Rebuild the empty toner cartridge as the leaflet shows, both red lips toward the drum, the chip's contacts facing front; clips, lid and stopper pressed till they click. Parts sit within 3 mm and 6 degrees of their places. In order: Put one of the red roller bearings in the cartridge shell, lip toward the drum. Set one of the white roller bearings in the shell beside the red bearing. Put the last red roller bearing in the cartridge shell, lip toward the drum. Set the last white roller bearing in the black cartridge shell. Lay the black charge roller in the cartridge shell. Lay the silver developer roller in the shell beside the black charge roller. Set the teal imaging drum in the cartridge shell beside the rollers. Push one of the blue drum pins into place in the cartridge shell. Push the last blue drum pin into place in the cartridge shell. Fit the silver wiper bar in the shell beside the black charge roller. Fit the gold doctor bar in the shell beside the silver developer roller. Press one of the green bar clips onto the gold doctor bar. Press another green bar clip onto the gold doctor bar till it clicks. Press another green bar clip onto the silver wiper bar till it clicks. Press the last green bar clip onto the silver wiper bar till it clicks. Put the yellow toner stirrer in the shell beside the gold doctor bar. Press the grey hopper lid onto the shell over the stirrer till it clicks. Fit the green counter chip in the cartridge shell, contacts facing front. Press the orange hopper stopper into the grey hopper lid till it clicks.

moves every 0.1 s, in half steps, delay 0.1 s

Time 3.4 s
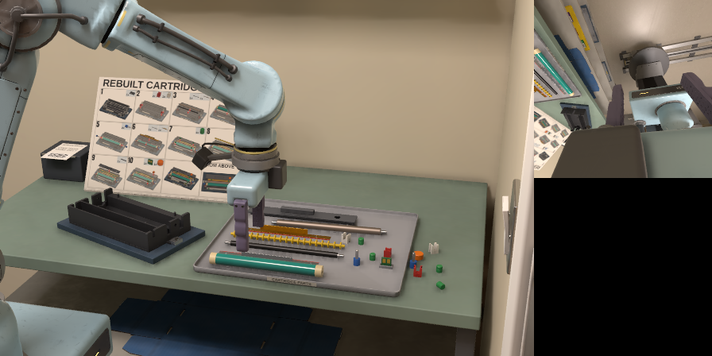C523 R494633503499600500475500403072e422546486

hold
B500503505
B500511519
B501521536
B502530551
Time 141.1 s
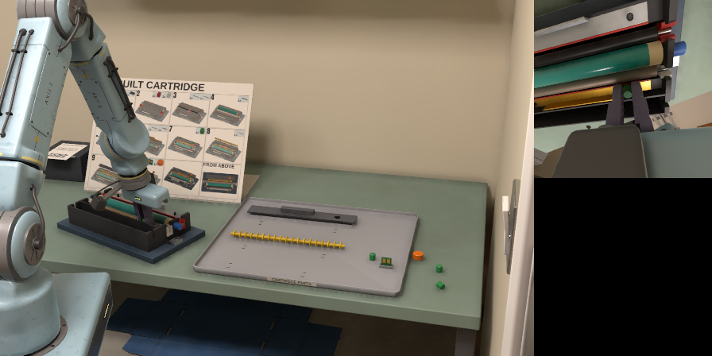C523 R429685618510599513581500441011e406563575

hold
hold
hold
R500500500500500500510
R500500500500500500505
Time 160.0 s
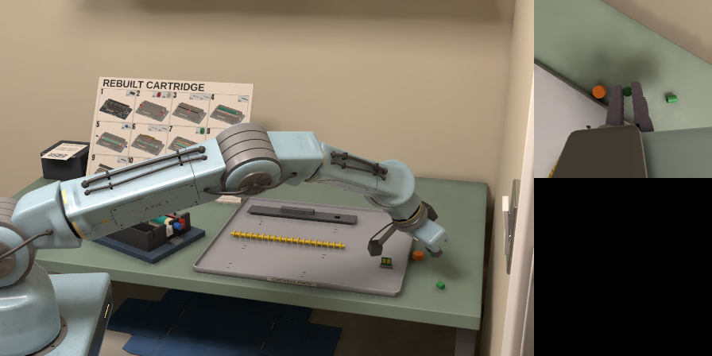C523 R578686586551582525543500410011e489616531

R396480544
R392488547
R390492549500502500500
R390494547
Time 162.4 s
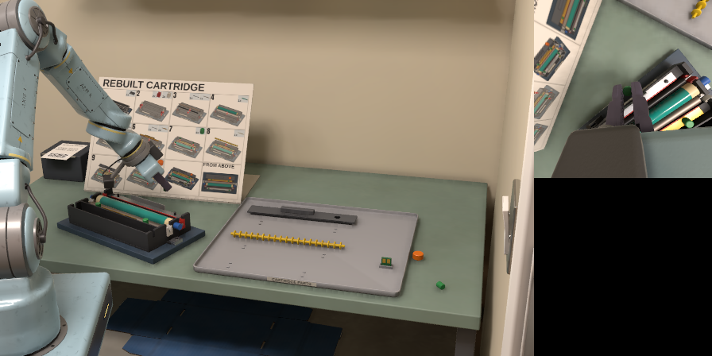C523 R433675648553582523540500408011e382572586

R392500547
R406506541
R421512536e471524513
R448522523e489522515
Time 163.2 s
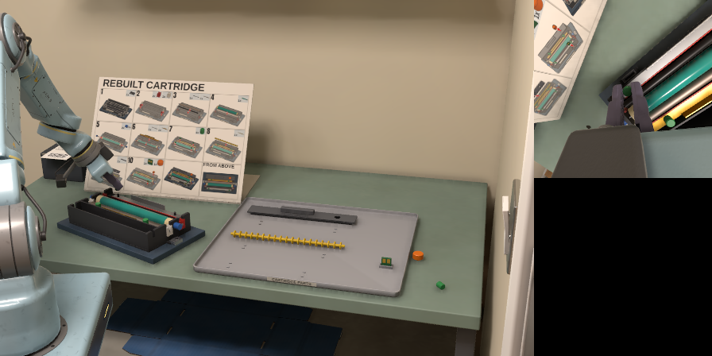C523 R408680659553582523540499408011e373579590

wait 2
R502504498
R502506498498502500500
R500508498
R500510500
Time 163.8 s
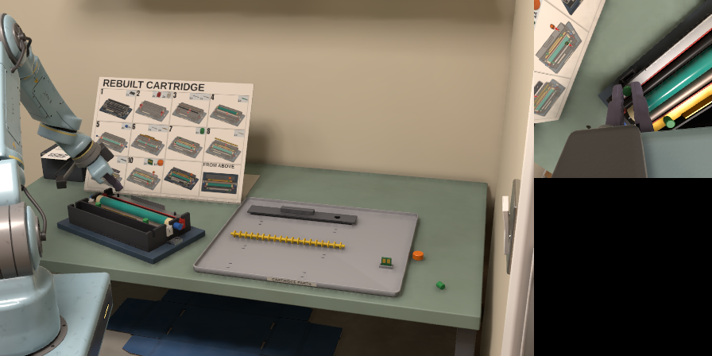C523 R408680659553582522540499408011e373579590

R500512500
R500514500
R500514500
R500522500
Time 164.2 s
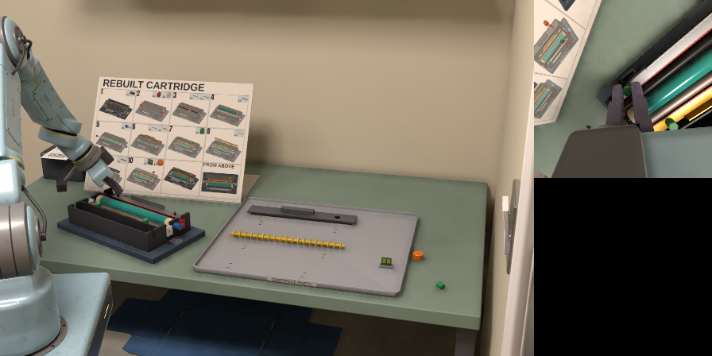C523 R408683658553582522539499408011e372581592

R500520500
R502526500e505514512
R502530500e507514511
R502528498e505514510
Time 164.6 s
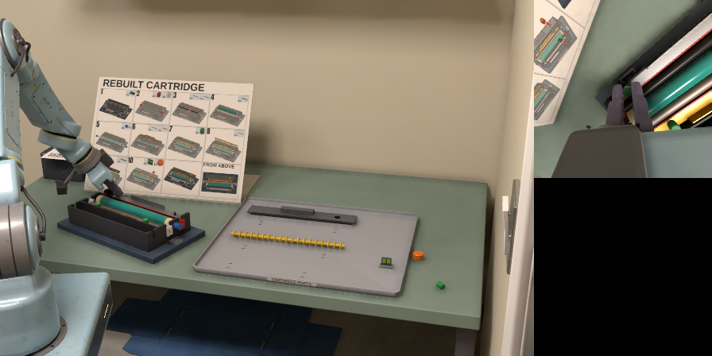C523 R408684659554581522539499408011e372582592

R502516498e504506504
R502504498e508498499
R502500498e508496499
Re504498502
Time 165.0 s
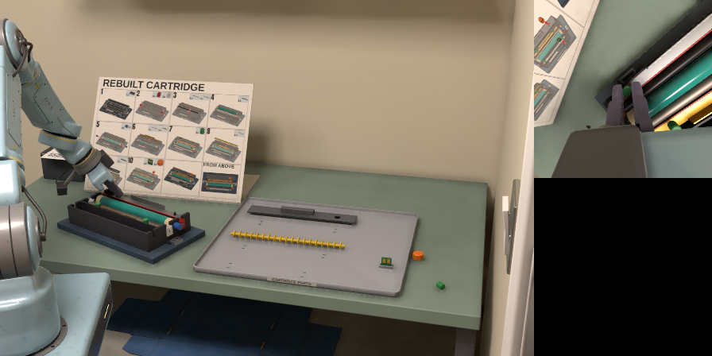C523 R408684659553582522539499408011e373582592

hold
hold
R500500500500500500510
R502500500500500500505
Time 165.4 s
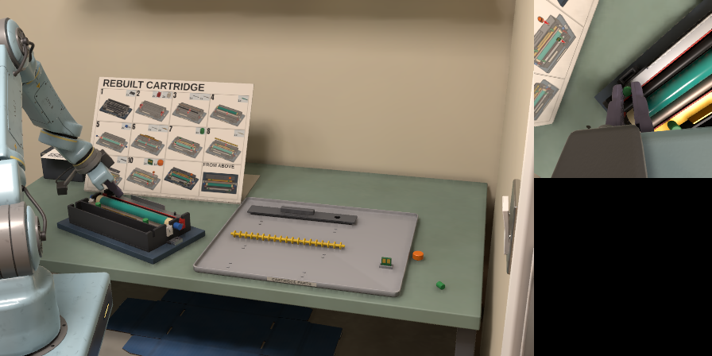C523 R408684659553582522539499408011e373582592

hold
R502500498
hold
hold
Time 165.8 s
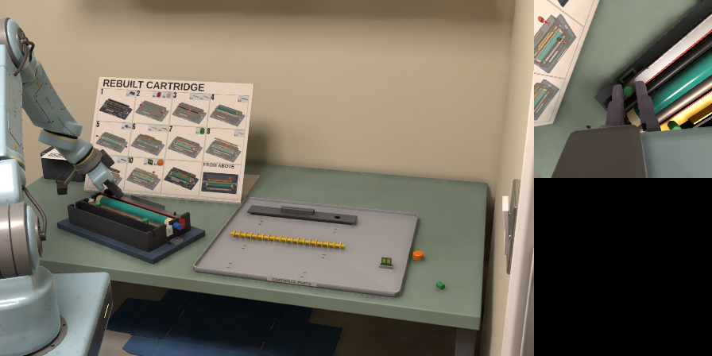C523 R408684659553582522540499408016e373582592

R500486500
R502468498
R513448491
R532440481500500500506
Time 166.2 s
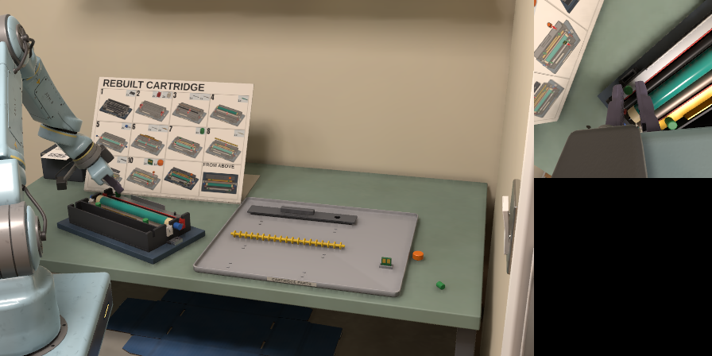C523 R409678658553582522539499408016e375577589

R565456466
R594476451
R609492443
R607500443498500502500
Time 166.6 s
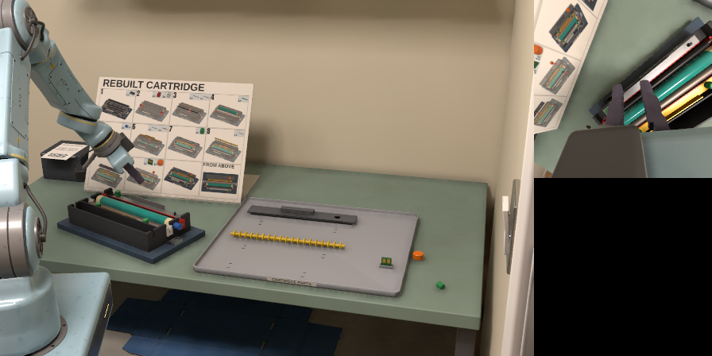C523 R428671648553582522540499408022e384569583

R609506441
R609506441
R605506444
R609506441500500502500
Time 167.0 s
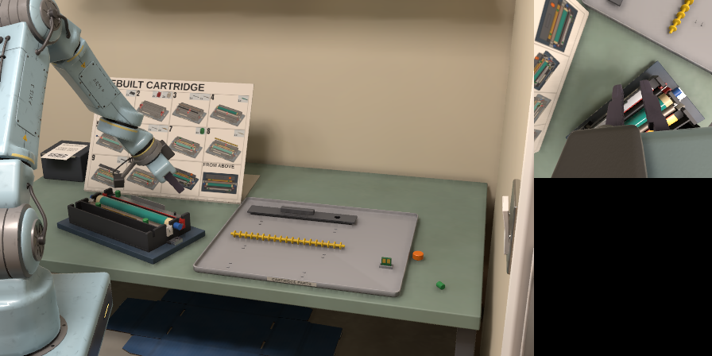C523 R452673635552583521540499408022e395567582

R607508441
R611506441
R605506444
R611506441
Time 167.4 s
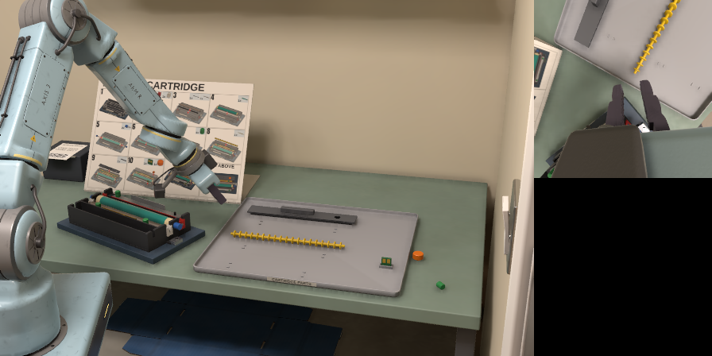C523 R473674624551583522540499408022e405567581

R609506441498500502500
R609506441
R607504443
R603504446
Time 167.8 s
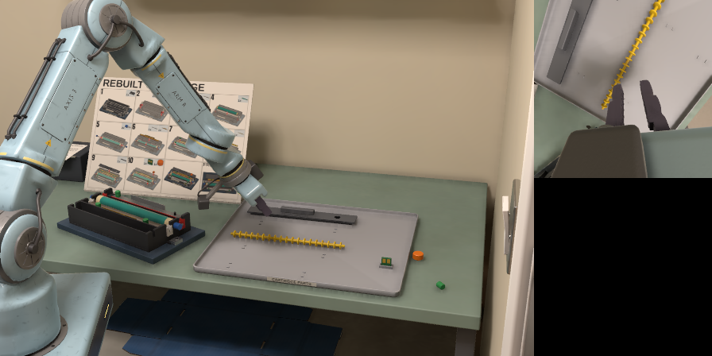C523 R500676610550584521540499408022e430569573

R607504443
R607506443500500502500e603516426
R607506441e597522424
R615506439e598530416
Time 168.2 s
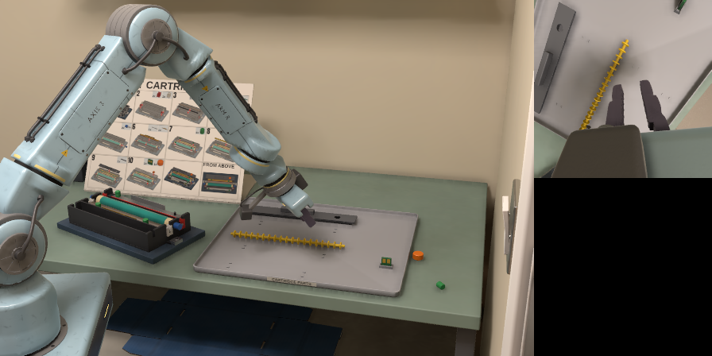C523 R523677598549585521540500408022e452572558

R613508439e592538413
R607506443498500500500e584544412
R613506439e582554410
R611506439500500502500e572560417
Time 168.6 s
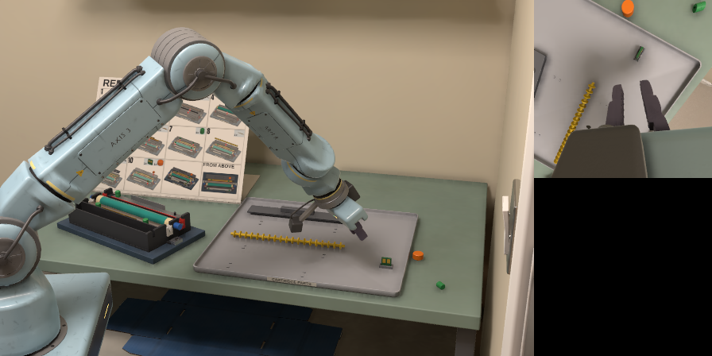C523 R545678587548585520540500408022e467579543

R607506441e565568427
R607510441e560578436
R597516448498498500500
R582522456
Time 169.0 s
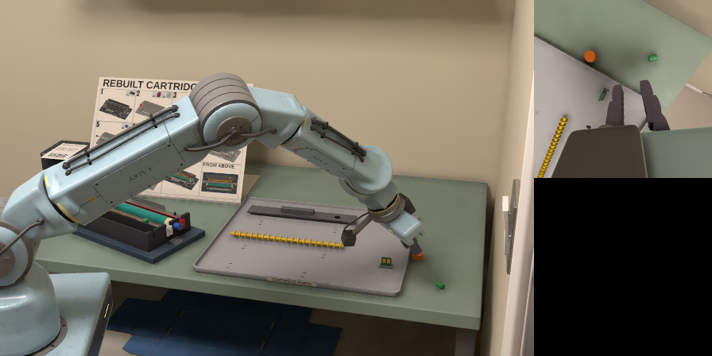C523 R571681572547586521540500408022e484599524

R556528473500500500500
R531530485
R512520497
hold
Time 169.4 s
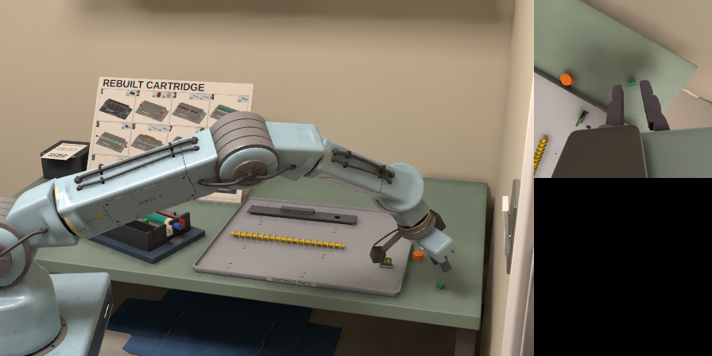C523 R579686568547586521540500408022e489609522

R498502500
hold
hold
R500512500
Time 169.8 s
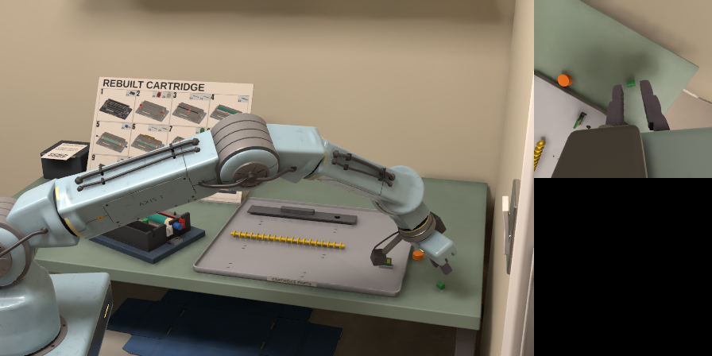C523 R579687568547586521540500408022e489609522

R500530500500498500500
R500538498
R500536496
R500526496
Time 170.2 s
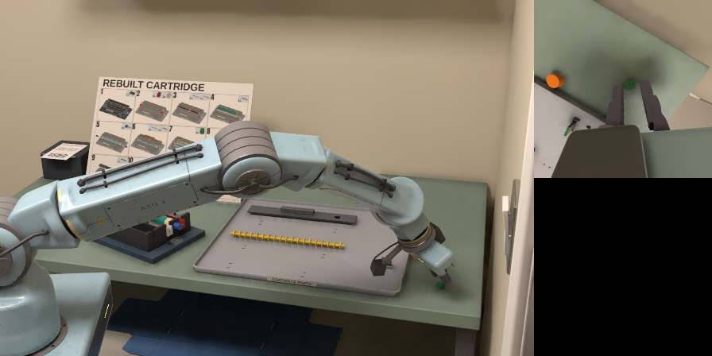C523 R579693568546586521541500409022e490612522

R502522498
R502512498
hold
hold
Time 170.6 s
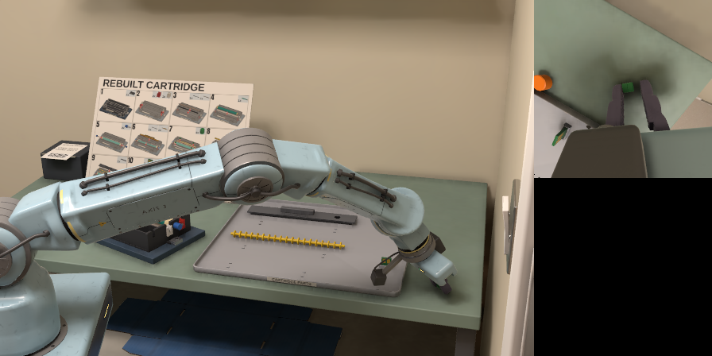C523 R579697567547586521541500409022e490615522

R500500500500500500484
hold
hold
hold
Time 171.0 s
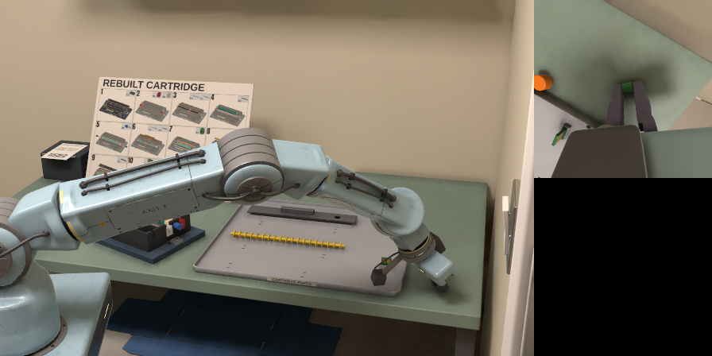C523 R579697567547586521541500409013e490615522

hold
hold
hold
hold
R500480500
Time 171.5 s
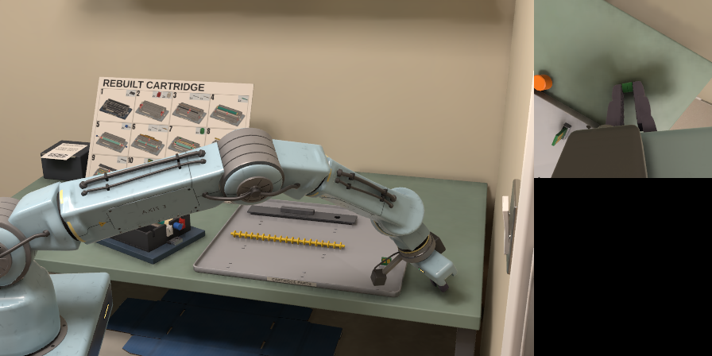C523 R579697567547586521541500409013e490615522

R496460502500502502500
R479446508498510504500
R456450518499522508500
R430464529499538510500
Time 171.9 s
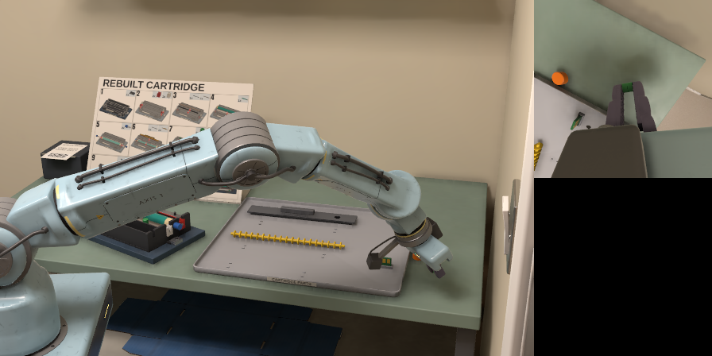C523 R574687569545587517533501406013e487604525

R411484535499550512500
R401496540499556512500
R398500542497558510500e441450592
R398504542497558506500
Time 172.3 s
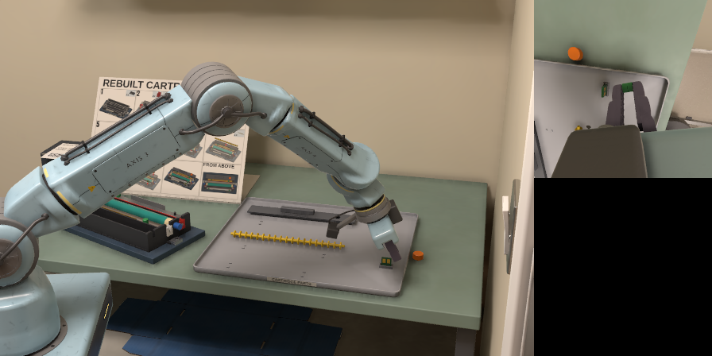C523 R553684578541591498493501400013e474590544

R397506540496560502500
R394506542494560501500
R396506542494558499500
R398508542493558495500
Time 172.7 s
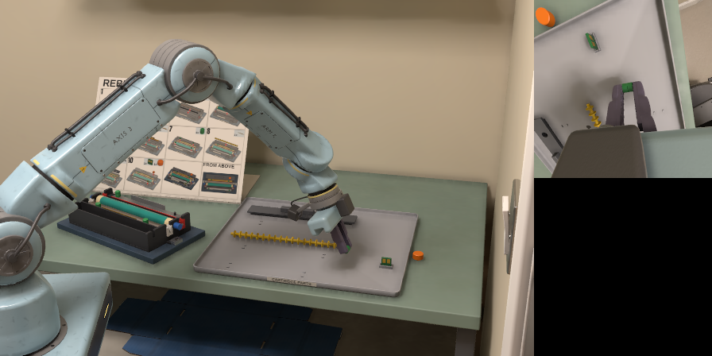C523 R531685586536591478451498413013e459585564

R398512542493558491500
R411518537493550491500
R428522529493538491500
R454526519495524494500
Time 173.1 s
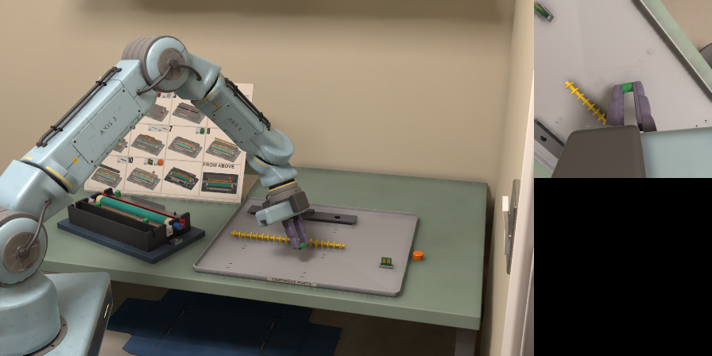C523 R511689594531586460422499437013e446588580

R477528510498512498500
R494520503
hold
R500500500500500500500
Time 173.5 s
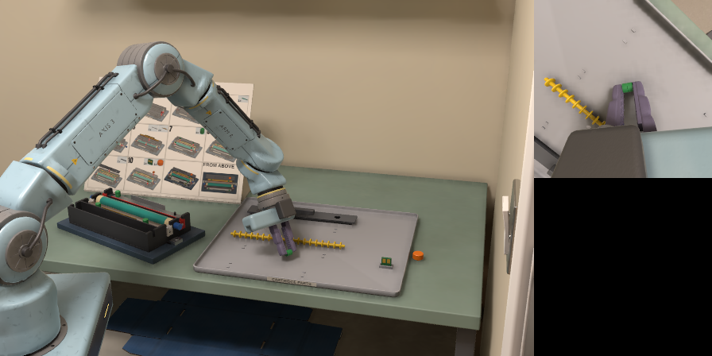C523 R508693595530586458419499442013e445591583

hold
hold
R500504500
R500510500
R500510500
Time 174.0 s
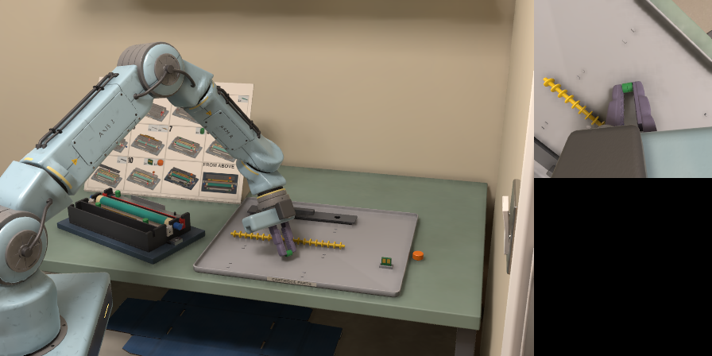C523 R508694595529586458419499442013e445592583

R502508500
R500508500
R500510500
hold
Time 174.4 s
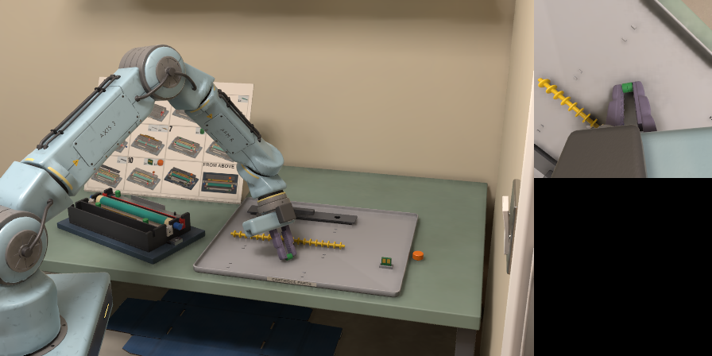C523 R508695595530586458419499442013e446593584

hold
R500502500500500500510
R500502500500500500509
hold
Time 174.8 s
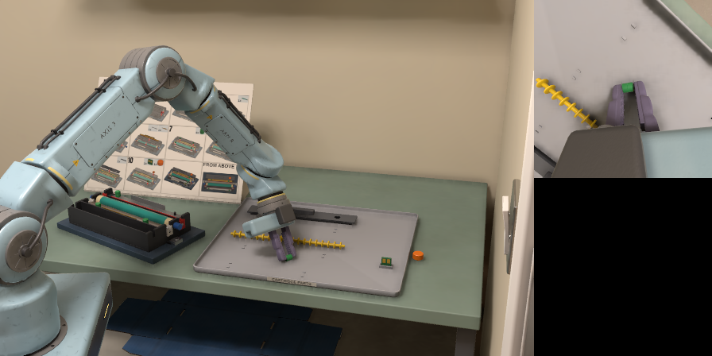C523 R508696596530586458419499442022e446593584

hold
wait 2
R500486500e503490490
R502468500
R502448500502492502500
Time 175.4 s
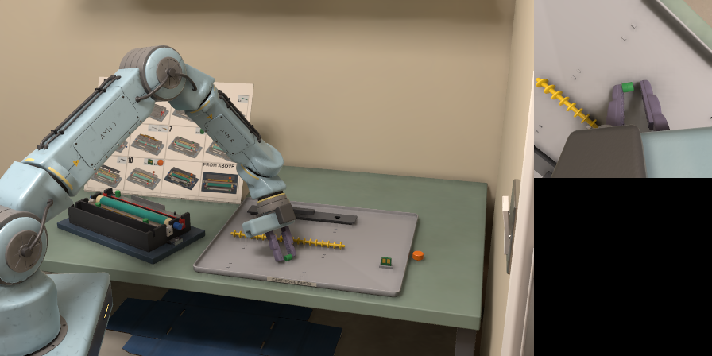C523 R508695596530586457419499442022e446592583

R498436500505480506497
R498446500507462511500
R498466500507446513500
R496480500509436511500
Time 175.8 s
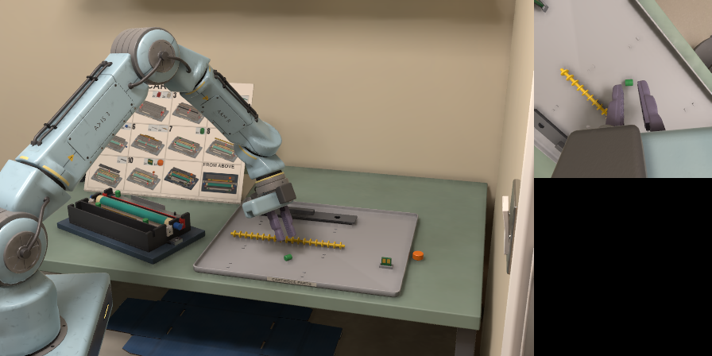C523 R508682596532589468433497426019e444579573

R494488501509434507500
R496494500506434503500
R496496502506434501500
R496498502506436497500
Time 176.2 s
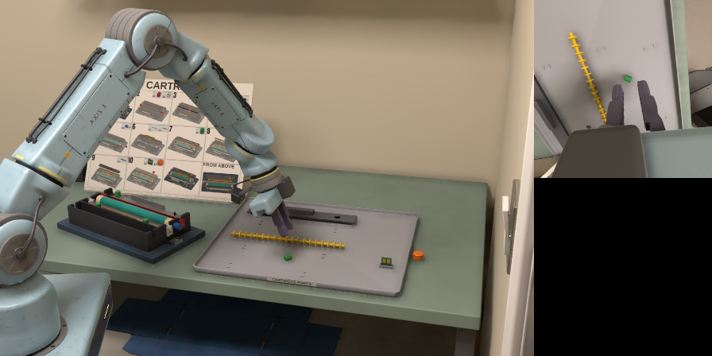C523 R507680596538592491478500402019e446571563

R496500502505434493500
R496502500505434487500
R496506500505438485500
R492510503503448486500
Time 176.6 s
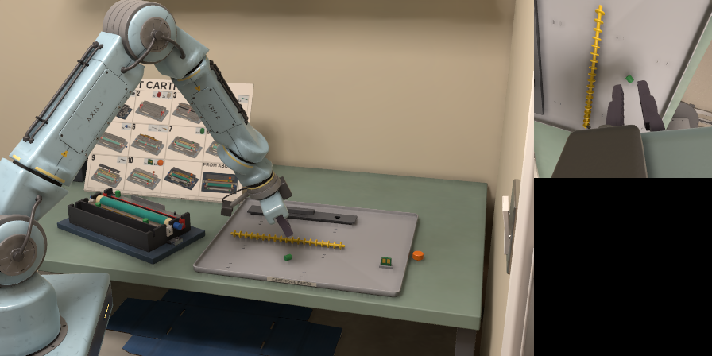C523 R506680596542589515527503404019e444568560

R496514500503456486500
R496516504501468488500
R500522502501480492500
R500518500502492496500
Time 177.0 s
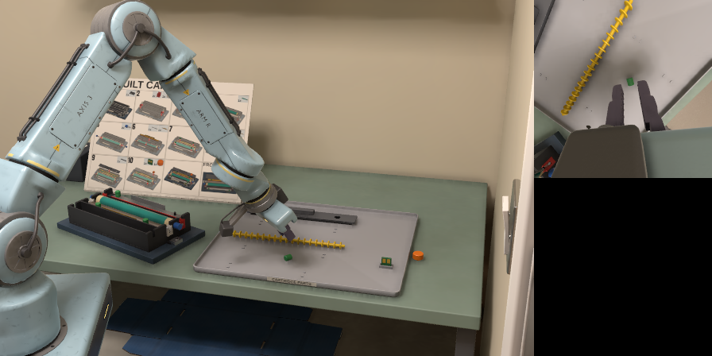C523 R505683596544585528554501416019e438571570

R502508500500498498500
hold
hold
R500518500
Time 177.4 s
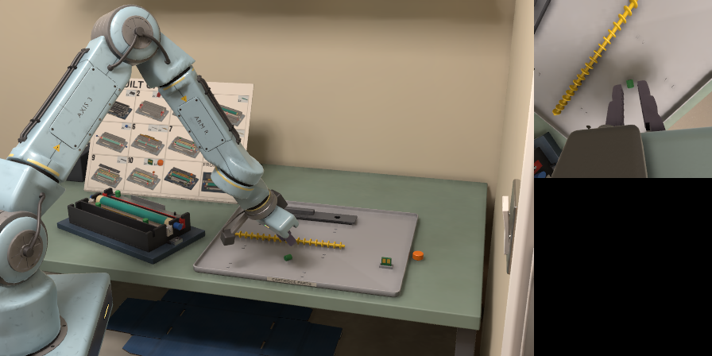C523 R506685596544584530557500418019e437574574

R498534500
R500538500
R500534498500498498500
R504526498
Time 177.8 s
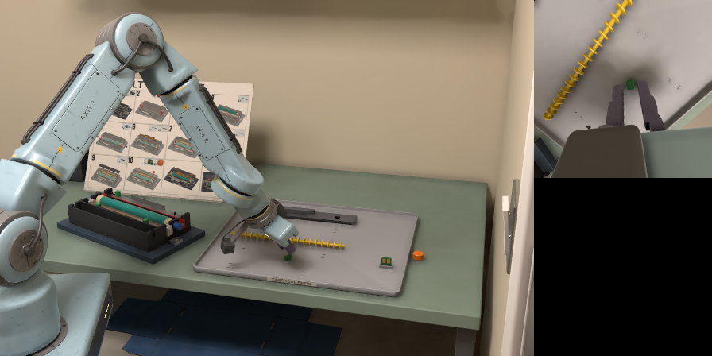C523 R505692596544584530557500418019e438580579

R502520498500500500500
R502510498
hold
hold
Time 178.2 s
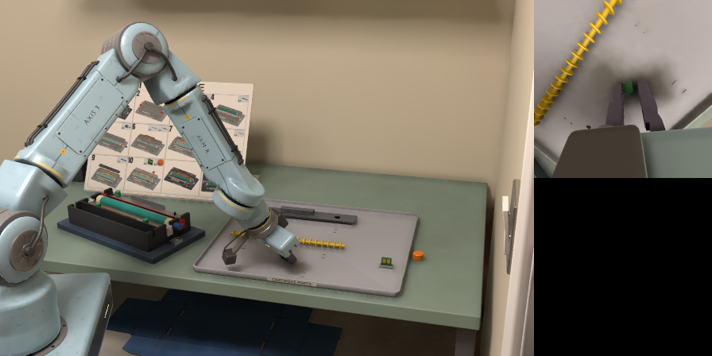C523 R506695596544584531558499418019e439583581

R500500498500500500481
hold
R500500500
hold
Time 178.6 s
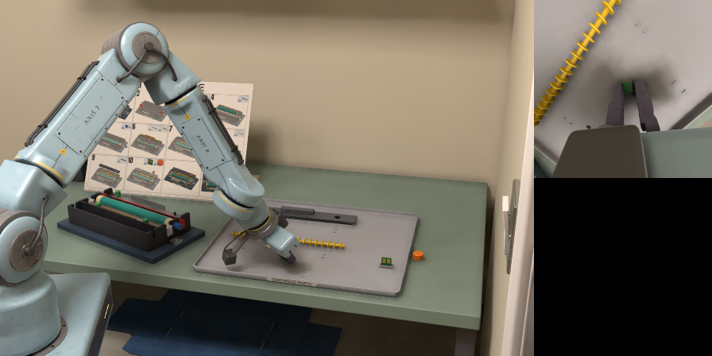C523 R506695595544584531558499418012e439583581

hold
hold
hold
hold
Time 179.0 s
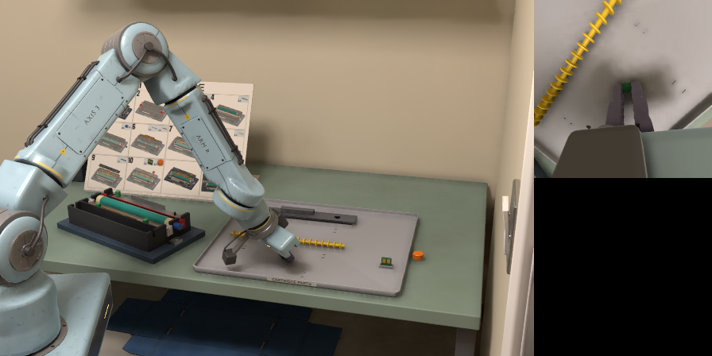C523 R506695596544584531558499418011e439583581

Re505496493
Re518490480
Re525486469
Re527486467
